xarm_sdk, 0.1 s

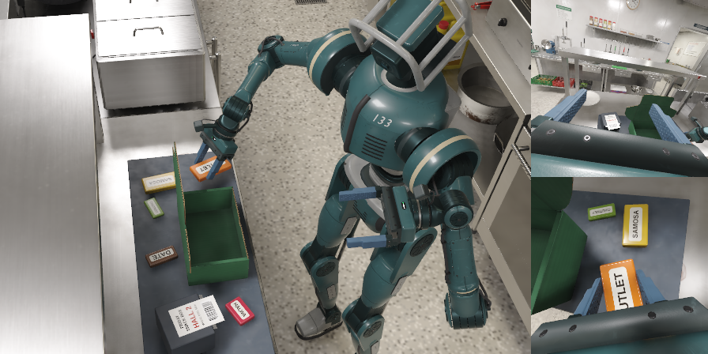R 410 -300 72, 49 3 -87, 8 -100 1, 57. L 378 289 478, 89 -44 -13, -45 -89 -3, 110. Base. Camera 989 914 1525, -37 -56 -74, -87 49 5
right.set_servo_cartesian([410.0, -299.9, 72.2, 179.6, -29.3, 4.8])
right.set_gripper_position(444)
left.set_servo_cartesian([378.1, 288.6, 477.5, -165.8, -82.2, -41.0])
left.set_gripper_position(850)
base.move(0.0, 0.0, 0.0)

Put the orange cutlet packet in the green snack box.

right.set_servo_cartesian([412.4, -291.0, 90.2, 179.4, -30.0, 4.9])
right.set_gripper_position(398)
left.set_servo_cartesian([377.9, 288.6, 477.6, -165.7, -82.2, -41.1])
base.move(0.0, 0.2, 0.0)
